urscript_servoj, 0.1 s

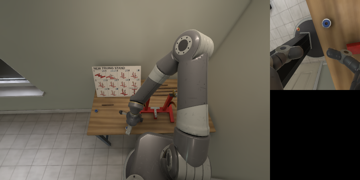R joints -5 51 37 136 -66 22 98, 241 251 113, -25 8 -97, 95 -15 -26, 47, tips 0 -36 158, 30 123 159, 0 34 160, -30 124 157. Torso joints 974. Base. Camera 9 172 981, 54 12 -83, 22 -98 0
servoj([-0.0950, 0.8926, 0.6469, 2.3807, -1.1594, 0.3795, 1.7110])
rq_move(177)
set_thumb([0.000, -0.036, 0.158])
set_index([0.030, 0.123, 0.159])
set_middle([0.000, 0.034, 0.160])
set_ring([-0.030, 0.124, 0.157])
set_torso([0.974])
set_base([0.000, 0.000, 0.0000])

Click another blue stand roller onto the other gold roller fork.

servoj([-0.3067, 0.9133, 0.5436, 2.3359, -1.4572, 0.3596, 1.9519])
rq_move(176)
set_index([0.030, 0.126, 0.156])
set_base([0.000, 0.000, -0.0004])
